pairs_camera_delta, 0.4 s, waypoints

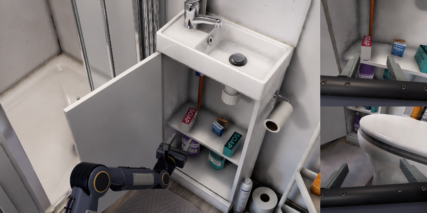R 112 697 1051, 25 -49 83, 96 1 -29, 110. L 84 129 1484, 42 -56 71, 90 32 -28, 56. Camera 1289, -1 -65 -76

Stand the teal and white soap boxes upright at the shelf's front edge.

done
